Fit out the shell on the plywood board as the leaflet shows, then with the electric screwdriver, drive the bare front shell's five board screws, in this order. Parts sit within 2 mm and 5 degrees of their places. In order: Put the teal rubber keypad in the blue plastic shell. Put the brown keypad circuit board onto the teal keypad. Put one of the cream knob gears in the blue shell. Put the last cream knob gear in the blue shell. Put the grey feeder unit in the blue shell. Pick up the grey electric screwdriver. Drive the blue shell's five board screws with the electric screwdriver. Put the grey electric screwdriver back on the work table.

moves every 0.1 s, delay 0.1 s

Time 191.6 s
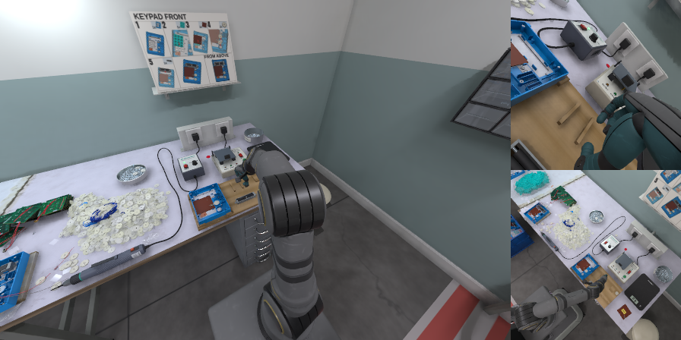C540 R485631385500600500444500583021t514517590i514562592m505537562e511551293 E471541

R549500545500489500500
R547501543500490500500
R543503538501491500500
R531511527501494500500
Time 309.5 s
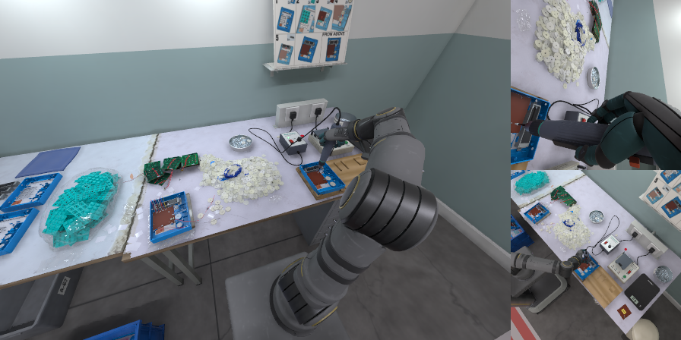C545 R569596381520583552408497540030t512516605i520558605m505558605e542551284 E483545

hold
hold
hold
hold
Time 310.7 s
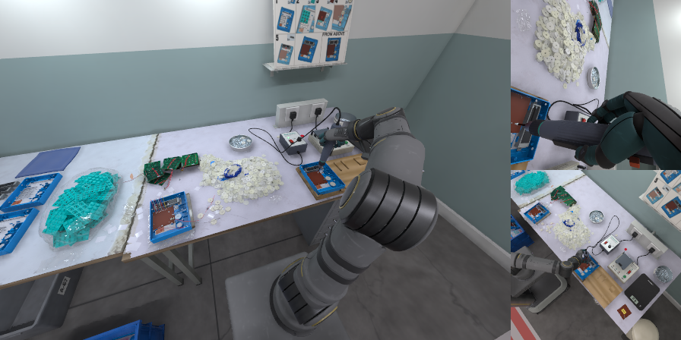C545 R569596381520583552408497540030t512516605i520558605m505558605e542551284 E483545

hold
hold
hold
hold
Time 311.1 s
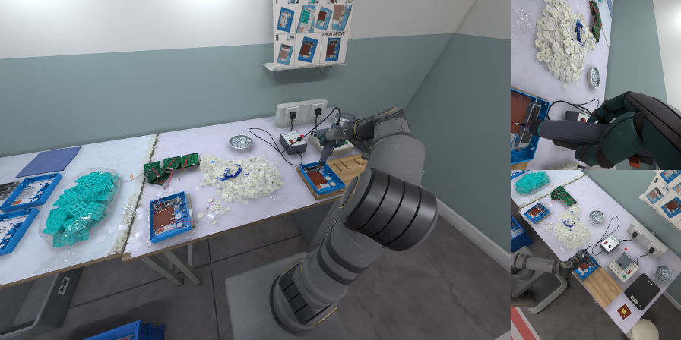C545 R569596381520583552408497540030t512516605i520558605m505558605e542551284 E483545

hold
hold
hold
hold
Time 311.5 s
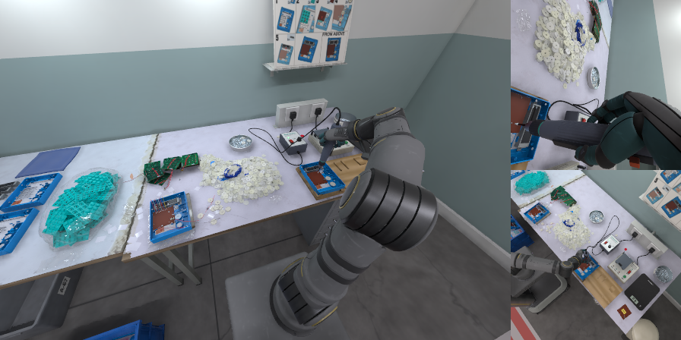C545 R569596381520583552408497540030t512516605i520558605m505558605e542551284 E483545

hold
hold
hold
hold
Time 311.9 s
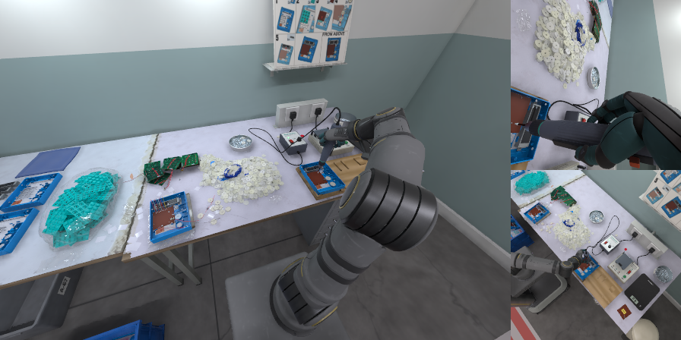C545 R569596381520583552408497540030t512516605i520558605m505558605e542551284 E483545

hold
hold
hold
hold
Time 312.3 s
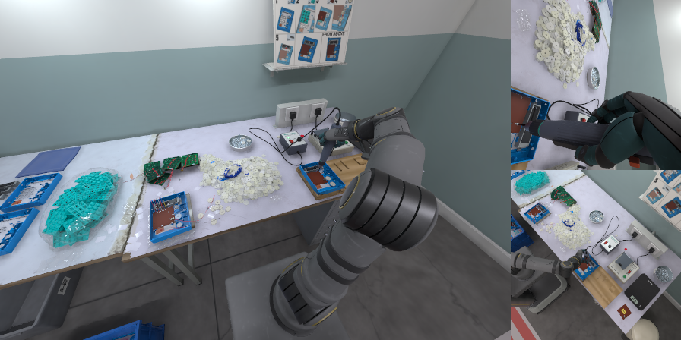C545 R569596381520583552408497540030t512516605i520558605m505558605e542551284 E483545

hold
hold
Rt501527492
hold
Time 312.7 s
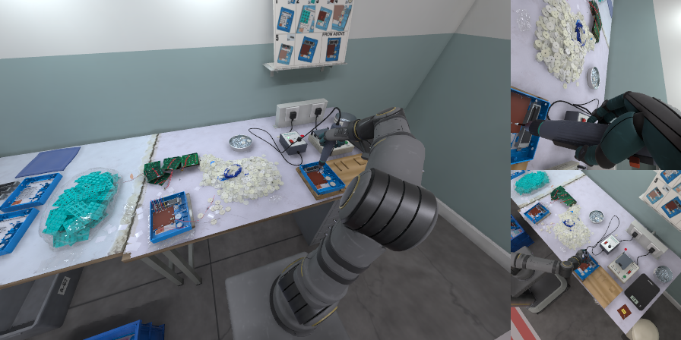C545 R569596381520583552408497540030t512516605i520558605m505558605e542551284 E483545

hold
hold
hold
hold
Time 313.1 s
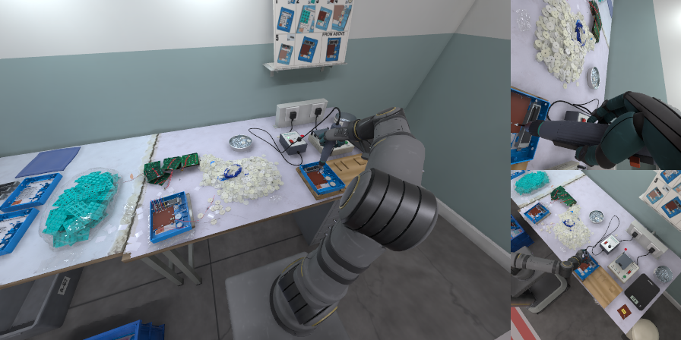C545 R569596381520583552408497540030t512516605i520558605m505559605e542551284 E483545

hold
hold
hold
hold
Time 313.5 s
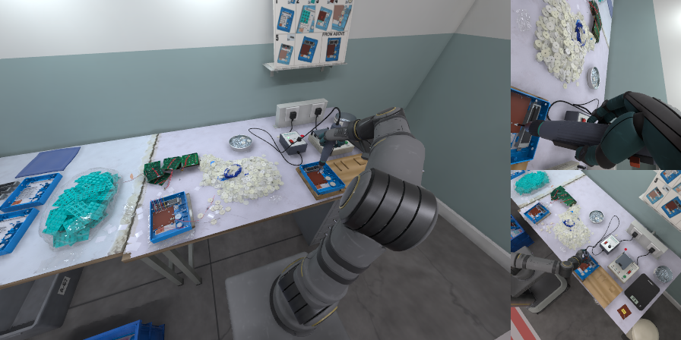C545 R569596381520583552408497540030t512516605i520558605m505559605e542551284 E483545

hold
hold
hold
hold
